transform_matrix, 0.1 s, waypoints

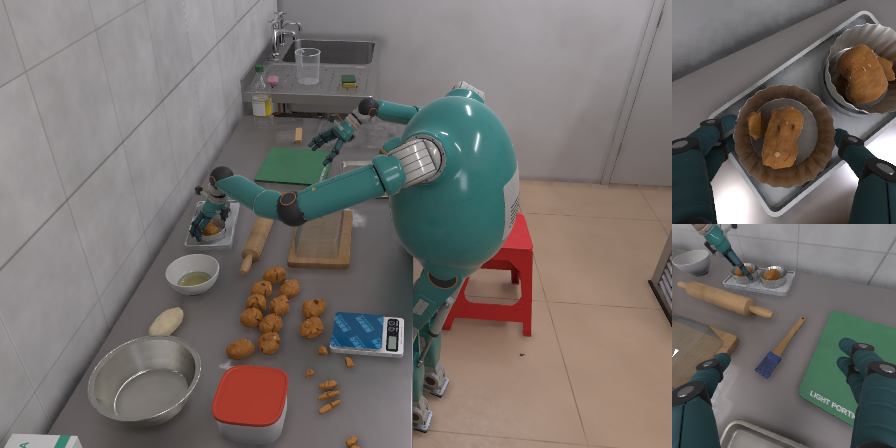R 478 -113 152, 53 58 -62, 73 -68 -1, 120, tips 0 -69 146, 12 68 147, -12 68 147. L 659 313 42, 40 -7 -91, -18 -98 0, 101, tips 0 62 146, 12 -58 146, -12 -55 147. Base. Camera -383 1474 1078, 37 -74 -56, -90 -45 -1
right matrix: 0.421 0.734 0.533 0.478 0.449 -0.679 0.581 -0.113 0.788 -0.005 -0.615 0.152; gripper: 0.120; thumb: 0.000 -0.069 0.146; index: 0.012 0.068 0.147; middle: -0.012 0.068 0.147
left matrix: 0.899 -0.181 0.398 0.659 -0.165 -0.983 -0.074 0.313 0.405 0.001 -0.914 0.042; gripper: 0.101; thumb: 0.000 0.062 0.146; index: 0.012 -0.058 0.146; middle: -0.012 -0.055 0.147
base: 0.000 0.000 0.000

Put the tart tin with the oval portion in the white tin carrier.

right matrix: 0.421 0.734 0.532 0.478 0.449 -0.679 0.581 -0.113 0.788 -0.006 -0.615 0.152; middle: -0.012 0.067 0.147
left gripper: 0.105; thumb: 0.000 0.065 0.146; index: 0.012 -0.061 0.146; middle: -0.012 -0.058 0.147
base: -0.001 0.000 0.000
